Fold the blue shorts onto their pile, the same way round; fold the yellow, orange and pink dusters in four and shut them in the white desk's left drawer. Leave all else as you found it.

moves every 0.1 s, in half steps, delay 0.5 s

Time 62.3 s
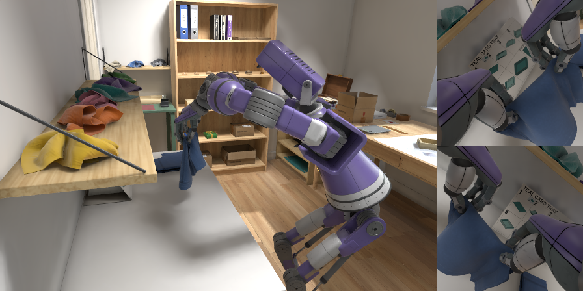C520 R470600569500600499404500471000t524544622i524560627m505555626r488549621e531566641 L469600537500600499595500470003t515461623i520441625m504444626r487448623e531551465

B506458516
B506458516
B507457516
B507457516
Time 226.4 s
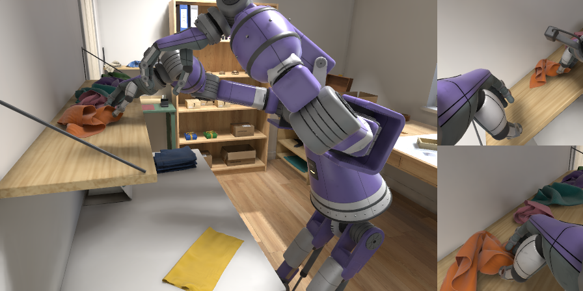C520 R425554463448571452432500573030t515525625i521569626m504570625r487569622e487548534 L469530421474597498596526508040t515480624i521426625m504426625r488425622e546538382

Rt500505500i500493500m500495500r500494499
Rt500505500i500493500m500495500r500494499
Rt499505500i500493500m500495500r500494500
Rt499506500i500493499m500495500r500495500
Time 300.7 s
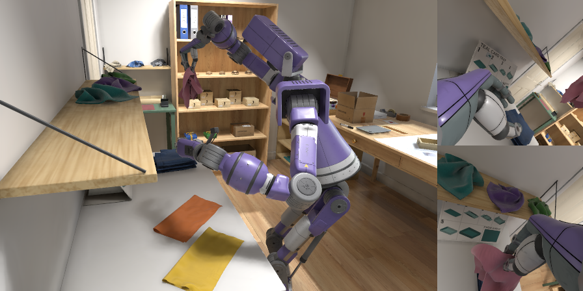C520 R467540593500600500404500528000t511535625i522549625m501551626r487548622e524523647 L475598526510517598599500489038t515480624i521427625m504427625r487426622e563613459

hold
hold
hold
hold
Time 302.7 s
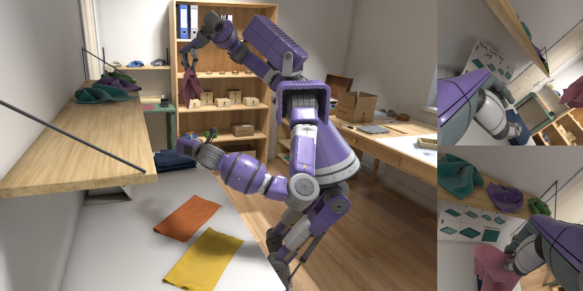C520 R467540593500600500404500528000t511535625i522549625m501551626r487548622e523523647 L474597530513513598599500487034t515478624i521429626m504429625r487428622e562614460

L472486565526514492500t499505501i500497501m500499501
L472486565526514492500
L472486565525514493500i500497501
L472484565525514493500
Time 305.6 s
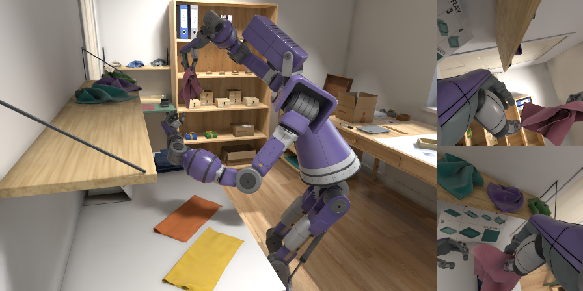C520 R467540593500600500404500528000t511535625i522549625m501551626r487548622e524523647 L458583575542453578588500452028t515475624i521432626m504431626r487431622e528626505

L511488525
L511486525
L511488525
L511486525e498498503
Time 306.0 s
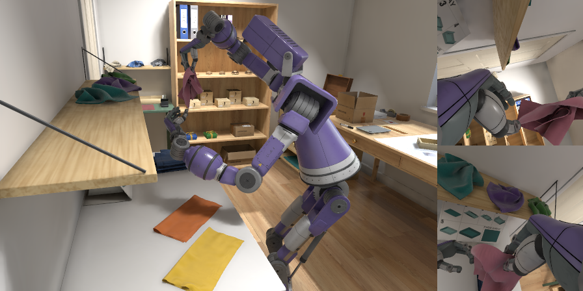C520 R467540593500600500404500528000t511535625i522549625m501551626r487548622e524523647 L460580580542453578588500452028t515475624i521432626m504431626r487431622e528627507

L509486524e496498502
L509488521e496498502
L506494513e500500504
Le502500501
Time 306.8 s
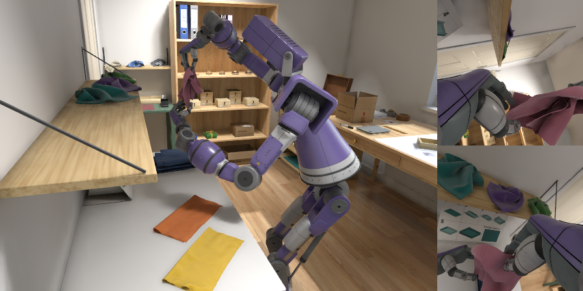C520 R467540593500600500404500528000t511535625i522549625m501551626r487548622e523523647 L464575589542453578588500452028t515475624i521432626m504431626r487431622e527627509

L501500503t500499501i500502500m500502500r500503500
L502498504t500495501i500506500m500506500r500506500
L502498504t500495500
Lt500493500i500506500m500506500r500506500
Lt500494500i500506500m500506500r500506500
Lt500495500i500506500m500506500r500506500
Lt500494500i500506500m500506500r500506500
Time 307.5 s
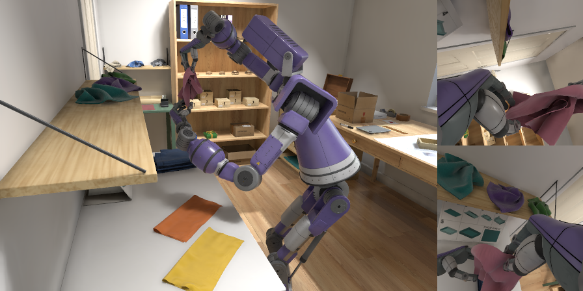C520 R467540593500600500404500528000t511535625i522549625m501551626r487548622e524523647 L464575590542453578588500452027t515475625i521433626m504432626r487432622e528626510

Lt500494500i500506500m500506500r500506499
Lt500494500i500506500m500506500r500506499
Lt500494499i500505499m500505499
Lt501491497i499507497r500507500
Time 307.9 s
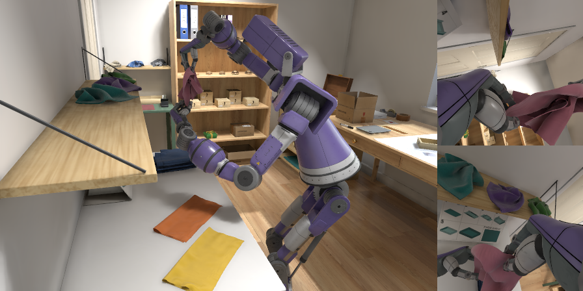C520 R467540593500600500404500528000t511535625i522549625m501551626r487548622e524523647 L464575590542453578588500452014t515468625i521439626m504439626r487439622e528626510

Lt502478491i499514494m501507497
Lt504467484i498521491m501510495
Lt505465482i498522490m501511495
Lm500510494
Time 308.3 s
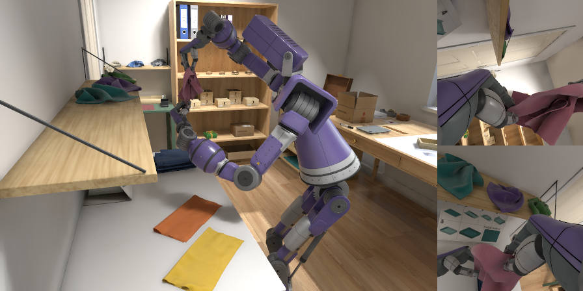C520 R467540593500600500404500528000t511535625i522549625m501551626r487548622e524523647 L464575590542453578588500452000t515461625i521446626m504447626r487446621e528626510

hold
Li498522489m501511494
hold
hold
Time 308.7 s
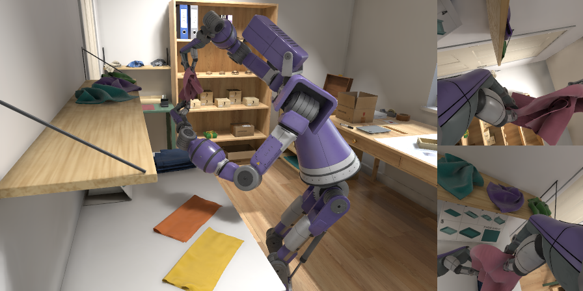C520 R467540593500600500404500528000t511535625i522549625m501551626r487548622e524523647 L464575590542453578588500452000t515458624i522449626m504449625r487453621e528626510

hold
hold
hold
R505506499497500501500 L500500484490498506500
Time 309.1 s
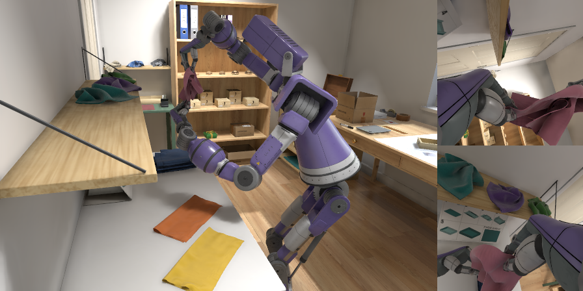C520 R467540593500600500404500528000t511535625i522549625m501551626r487548622e524523647 L464575590542453578588500452000t514457624i521449626m502450625r487453621e528626510

R512514495495500501500 L503500467477498512500
R516518493495500501500 L506498457469498514500
R516518493495500501500 L508498458467498513500
R516518493493500500500 L506498462470498512500
R513520494492500502500 L506496462469498514500
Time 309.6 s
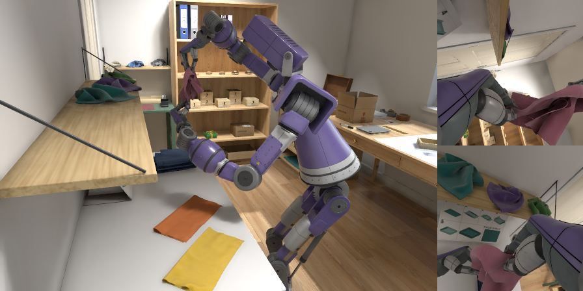C520 R467540593500600499404500528000t511535625i522549625m501551626r487548622e524523647 L464575589542456579588500453000t515457624i522449626m505450625r487453621e527626508

R513520494492500502500 L506496462469498514500
R514520492493500500500 L506494462469498514500t505467482
R515520490493500500500 L507496465469498514500
R515522490495500501500 L507494465469498514500e492452447
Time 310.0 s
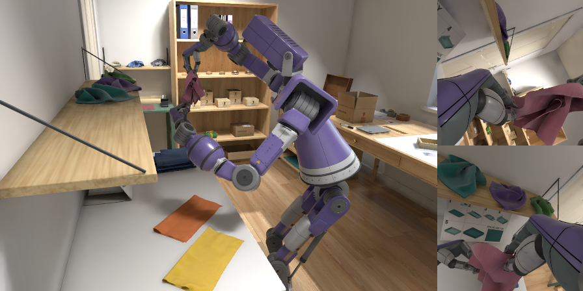C520 R470543592499600495404500528000t511535625i522549625m501551626r487548622e524525650 L465576582544475586589498454000t515457624i522449626m505450625r487453621e525621497

R512522491495500501500 L507496465470498512500
R513522489495498501500 L507494465470498512500
R513522489492498502500 L508494466469498514500
R512520491492500502500 L509494468469498514500
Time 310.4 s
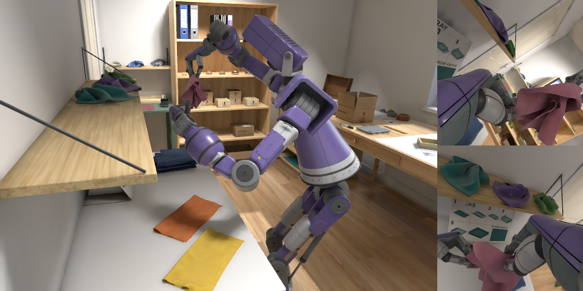C520 R473547590498599490404501528000t511535625i522549625m501551626r487548622e524528653 L467576575544499590590497456000t515457624i522449626m505450625r487453621e523614485

R512522491493500500500 L507494467469498514500
R514522487495500501500 L507494467469498514500
R514522487495500501500 L509494468470500512500
R513524489492500502500 L509494468469498514500
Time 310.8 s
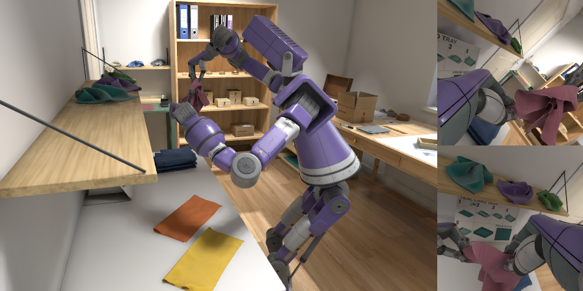C520 R475552588496599486404500527000t511535625i522549625m501551626r487548622e524530655 L468576567541522588591497459000t515457624i522449626m505450625r487453621e521604475

R512524491492500502500e502510508 L508494470469498514500
R513524489493500500500e502508508 L508492470469498514500
R512524486495500501500 L510492471469498514500
R512526486495500501500 L511492469469498514500
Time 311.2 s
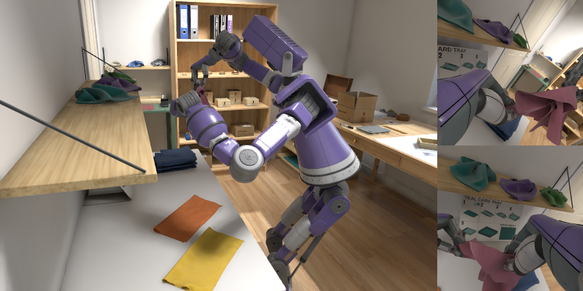C520 R478557585495598481404500527000t511535625i522549625m501551626r487548622e524534657 L469575560536547580592497461000t515457624i522449626m505450625r487453621e521594468

R511526488495500501500 L510492471470498512500
R511526488492498502500 L509492473470498512500
R512526486492498502500 L509492473469498514500
R512528486495500501500 L511490474469498514500
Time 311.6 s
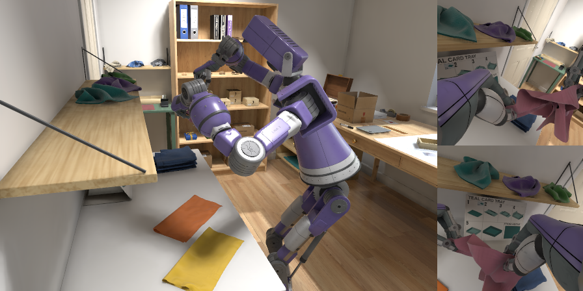C520 R481561583494597476404500527000t511535625i522549625m501551626r487548622e524535659 L471575554530565570593498463000t515457624i522449626m505450625r487453621e520588465

R511528485495500501500 L512490475470498512500
R509528484495500501500 L511490476470498512500
R505518491 L506494485480500507500
R504506498497500501500
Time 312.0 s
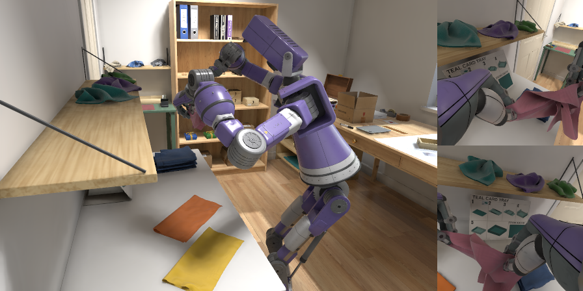C520 R483567580492595471404500526000t511535625i522549625m501551626r487548622e523538659 L472574547522581555594499465000t515457624i522449626m505451625r487453621e520581463

L499500497
hold
hold
hold
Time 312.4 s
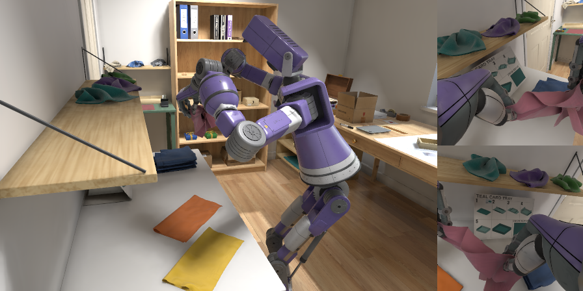C520 R485572576491594467404500526000t511535625i522549625m501551626r487548622e522542659 L474572542513592536594500466000t515457624i522449626m505451625r487453621e519574462

hold
L500500500499500502500
hold
hold
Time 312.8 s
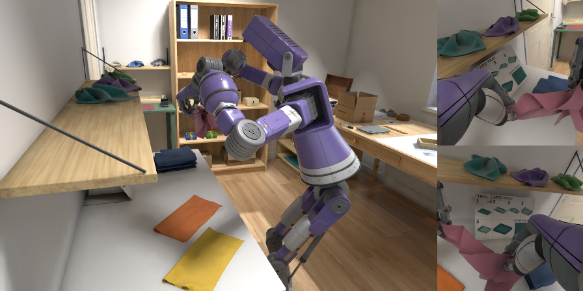C520 R485572576491594467404500526000t511535625i522549625m501551626r487548622e522542660 L474572541513592536594500466000t515457624i522449626m505451625r487453621e519574462

hold
hold
hold
Rt507532486i497482491m504489494
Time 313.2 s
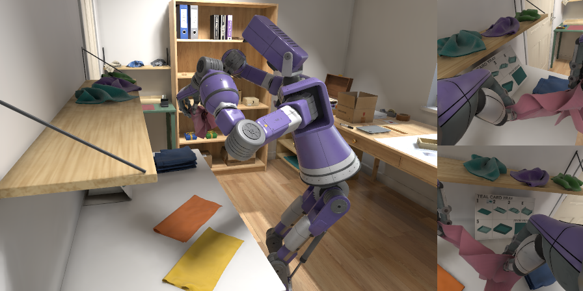C520 R485572576491594467404500526000t511535625i522549625m501551626r487548622e522542660 L474572541513593536594500466000t515457624i522449626m505451625r487453621e519574462

Rt506525491i497486494m503492496
Rt505521493i498489495m502493496
Rt504517495i497491496m500493497
Rt503516496i496494498
Rt504514496i498495498m501495498
Rt504512497
Rt504511497i499495498
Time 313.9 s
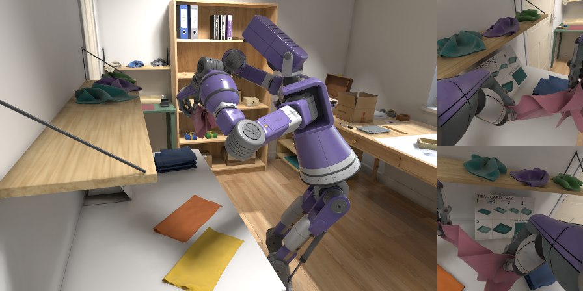C520 R485572576491594467404500526000t513535625i524548625m504552626r487548622e522542660 L474572541512593535594501466000t515457624i522449626m505451625r487453621e519574462

R501498503 L499498497
R500496504m500496498 L498496496
R501494505t504511498i500496499 L499494495
R501494505 L499494495
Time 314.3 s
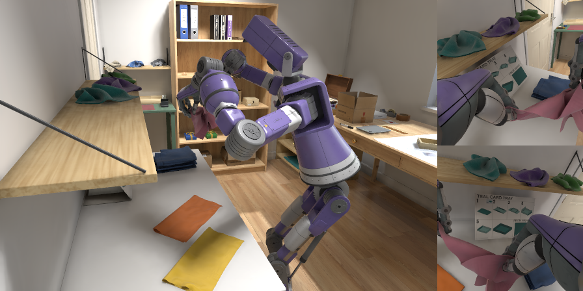C520 R485572576491594467404500526001t512534625i521548625m504552627r487547622e522542660 L474572541512593535594501466000t515457624i522449626m505451625r487453621e519574462

R503494506t504510498 L500494493
R503494506i499495498 L497494494
R503494506 L497494494
R500494507 L497494494
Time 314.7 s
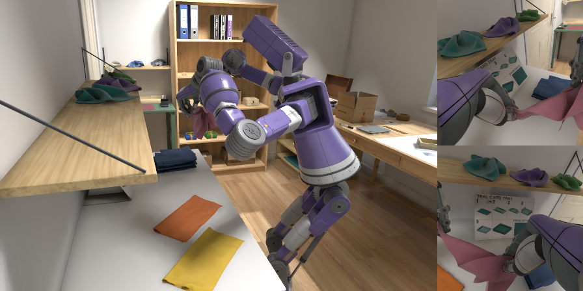C520 R485572577491594467404500526001t512533626i521548625m504551626r487547622e523542660 L474572541512593535594501466000t515457624i522449626m505451625r487453621e519574462

R500494507 L498494492
R502492508 L498494492
R502492508 L498494492
R502494508 L498494492
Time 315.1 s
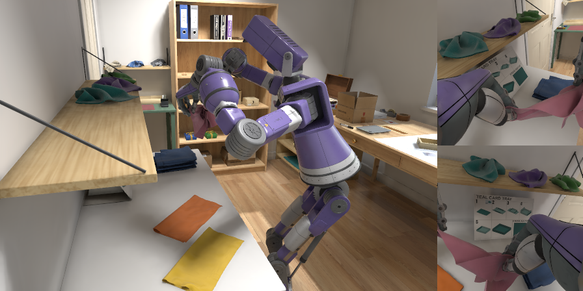C520 R486570578491594467404500526001t513534626i522550625m504551626r487547622e523542661 L474571540512593536594501466000t515457624i522449626m505451625r487453621e519573462

R502494508i499494498 L498494492
R502492508 L498494492
R502492508 L498494492
R501494505 L497494494
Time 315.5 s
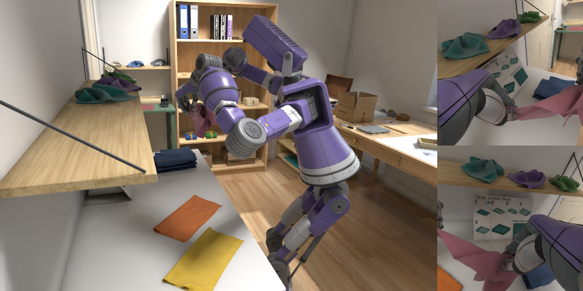C520 R486569579491594467403500526001t514534626i522550626m504551626r487547622e524541662 L473569539512593536594501466000t515457624i522449626m505451625r487453621e519573462

R501496505 L499496495
hold
L500500500
hold
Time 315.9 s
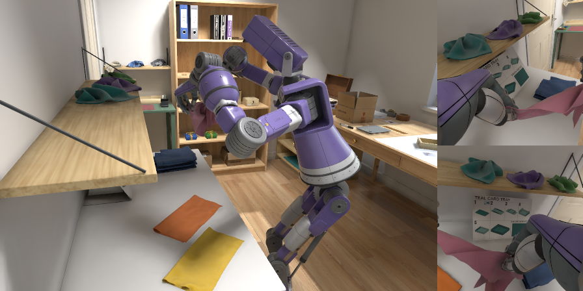C520 R486568581491594467404500526000t515535626i521550626m504550626r487547622e525541663 L473568537512593536594501466000t515457624i522449626m505451625r487453621e519572461

hold
hold
hold
hold
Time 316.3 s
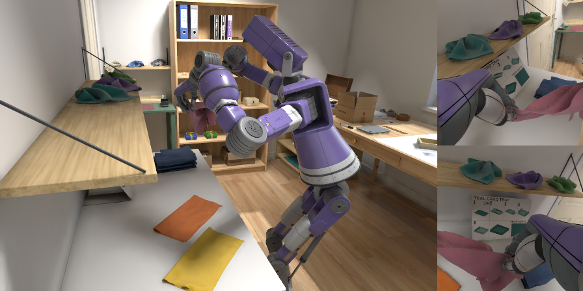C520 R487567581491594467404500526000t515535626i521549625m504550626r487547622e526541664 L473567536512593535594501466000t515457624i522449626m505451625r487453621e519572461

hold
hold
hold
hold
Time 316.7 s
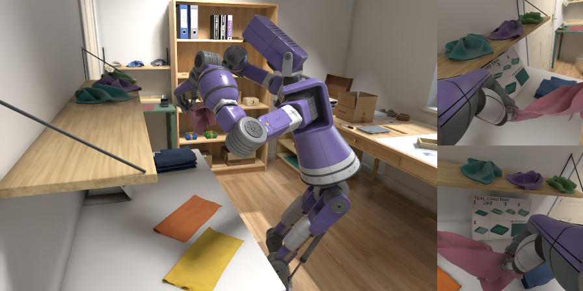C520 R487567581491594467404500526000t515535626i521549625m504550626r487547622e526541664 L473568537512593535594501466000t515457624i522449626m505451625r487453621e519572461

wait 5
R501500503 L498500496
R501500505 L497500494
R502500508 L498500492
R502500508 L500500493
R503500506e508496507 L499500495
R503500506e508496507 L497500494
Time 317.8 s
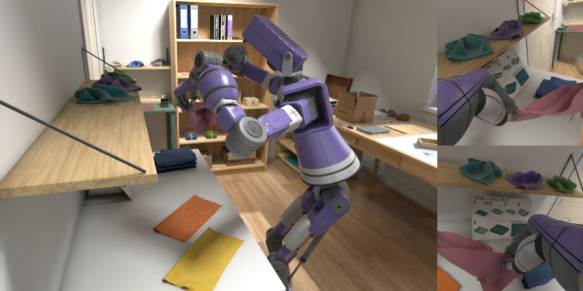C520 R487567581491594467404500526000t515535626i521549625m504550626r487547622e526541664 L473568537512593535594501466000t515457624i522449626m505451625r487453621e519572461

R501498505e507494504 L498500492
R500500507 L500502493
R500500507 L500500493
R501500505
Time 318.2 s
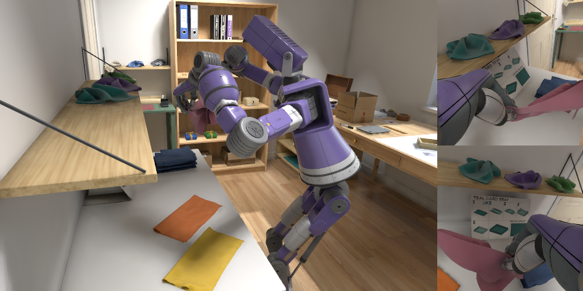C520 R487567583491594467404500526000t515535626i521549625m504550626r487547622e526541665 L472568535512593535594501466000t515457624i522449626m505451625r487453621e520572461

L499500497
hold
hold
hold
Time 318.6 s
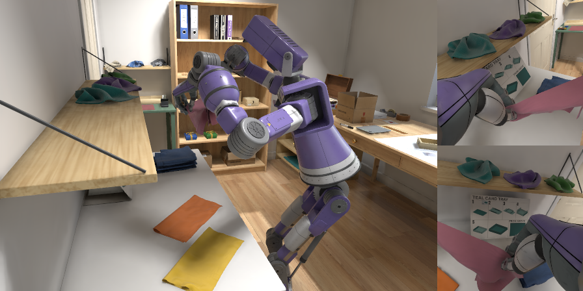C520 R487567584491594467404500526000t515535626i521549625m504550626r487547622e528541666 L472568534512593536594501466000t515457624i522449626m505451625r487453621e520572460

hold
hold
hold
hold
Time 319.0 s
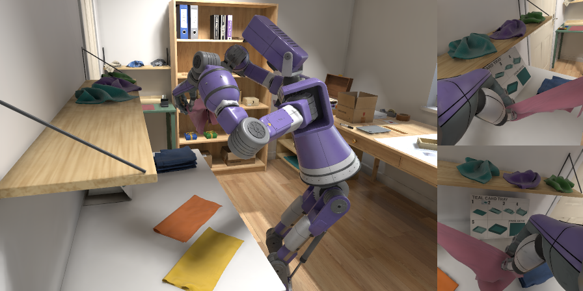C520 R488567584491594467404500526000t515535626i521549625m504550626r487547622e528541667 L472568533512593535594501466000t515457624i522449626m505451625r487453621e521572460

hold
Rt501510497i499495498m500497499
R501500498t501514495i499492497m500496498
R499500497t501516495i499491497
R499500497
R499500497
R499500497
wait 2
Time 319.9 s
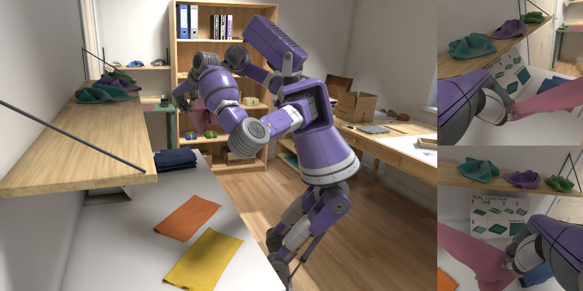C520 R488567584491594467404500526000t515536625i521549625m504549626r487547622e528541666 L472568533512593535594501466000t515457624i522449626m505451625r487453621e521572460

hold
Rm501503500r500503500
hold
hold
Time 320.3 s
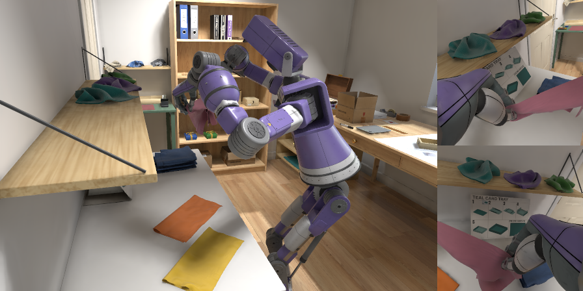C520 R487567584491594467404500526000t515536625i521549625m504550626r487547622e528541666 L472568533512593535594501466000t515457624i522449626m505451625r487453621e521572460

Rm500503500r500503500
hold
Rm500503500r500503500
Rm500503500
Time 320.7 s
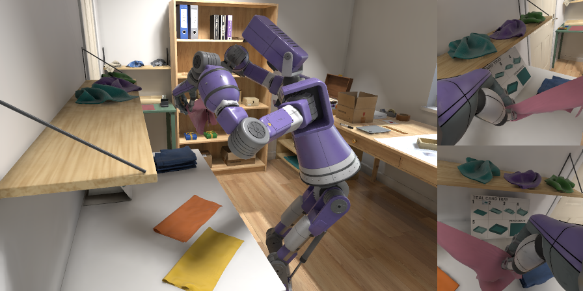C520 R487567584491594467404500526000t515536625i521549625m504550626r487547622e528541666 L472568533512593535594501466000t515457624i522449626m505451625r487453621e521572460

Rr500503500
Rm500503500
Rr501503500
Rm500503499
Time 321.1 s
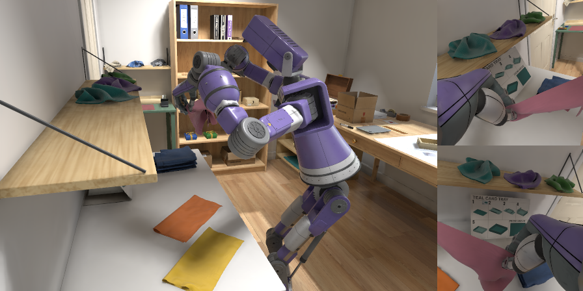C520 R487567584491594467404500526000t515538625i521549625m505556626r487552622e528541666 L472568533512593535594501466000t515457624i522449626m505451625r487453621e521572460

Rr501503500
Rm499503499
Rr500503500
Rm500503499
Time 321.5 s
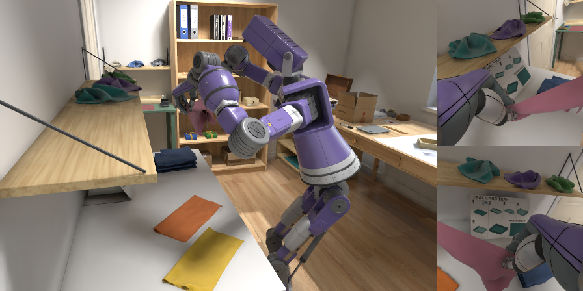C520 R487567584491594467404500526001t514539625i521549625m505560626r487555622e528541666 L472568533512593535594501466000t515457624i522449626m505451625r487453621e521572460

Rr500502500
Rm500503499r500502500
Rm500503500r500502500
Rm500504500r500502500
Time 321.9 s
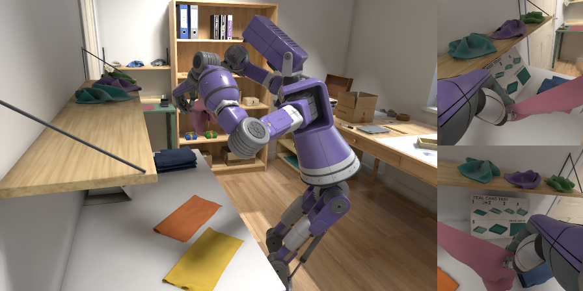C520 R487567584491594467404500526002t514539625i521549625m505562625r488557622e528541666 L472568533512593535594501466000t515457624i522449626m505451625r487453621e521572460

Rm500504501r500502500
Rm500504501r500502500
Rm500504501r500502500
Rm500504500r500502500
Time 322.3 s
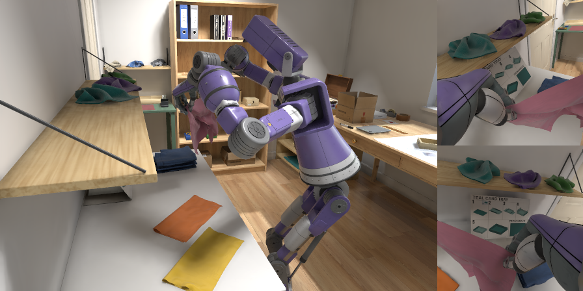C520 R487567584491594467404500526003t513540624i521549625m504565624r488560622e528541666 L472568533512593535594501466000t515457624i522449626m505451625r487453621e521572460

Rr500502500
Rr500502499
Rr500502499
Rr500503500
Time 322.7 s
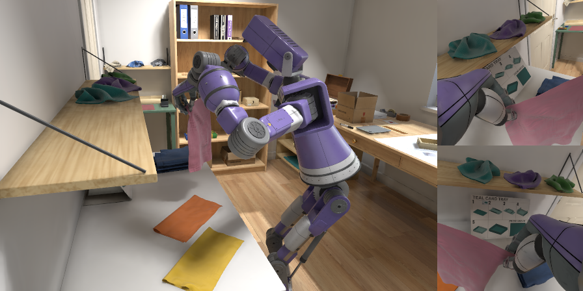C520 R487567584491594467404500526005t513540624i521549625m504571625r488563622e528541666 L472568533512593535594501466000t515457624i522449626m505451625r487453621e521572460

Rr500504500
Rr500504500
Rr500504500
Rr499504500
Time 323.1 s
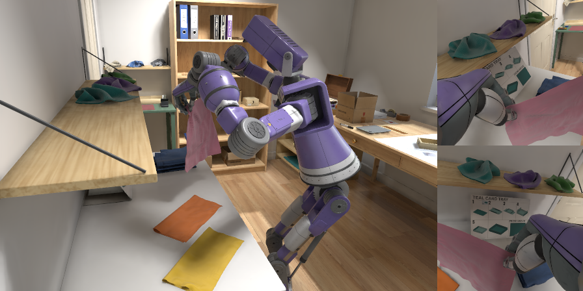C520 R487567584491594467404500526007t513540624i521549625m504574625r488565622e528541666 L472568533512593535594501466000t515457624i522449626m505451625r487453621e521572460

Rr499504500
hold
Rr500502500
hold
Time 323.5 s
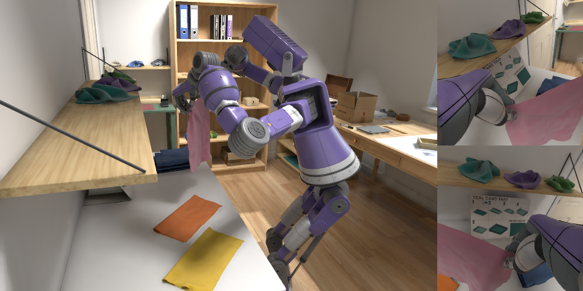C520 R487567584491594467404500526007t513540624i521549625m504574625r488569621e528541666 L472568533512593535594501466000t515457624i522449626m505451625r487453621e521572460

hold
hold
hold
hold
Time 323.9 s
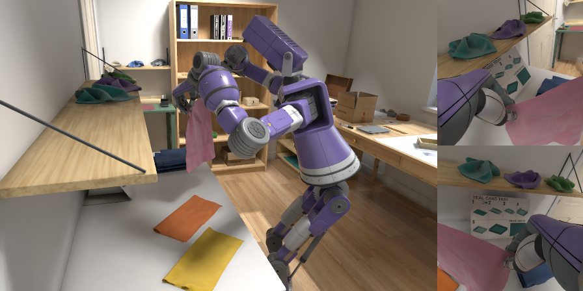C520 R487567584491594467404500526007t513540624i521549625m504574625r487573621e528541666 L472568533512593535594501466000t515457624i522449626m505451625r487453621e521572460

hold
hold
hold
hold
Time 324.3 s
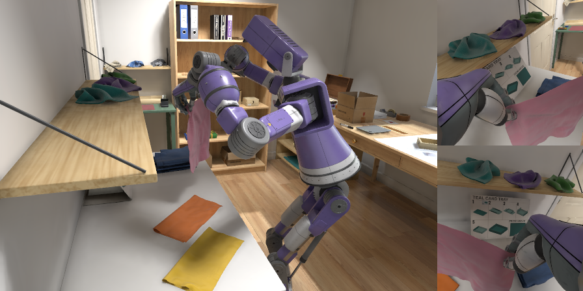C520 R487567584491594467404500526007t513540624i521549625m504574625r487574621e528541666 L472568533512593535594501466000t515457624i522449626m505451625r487453621e521572460

hold
hold
hold
hold
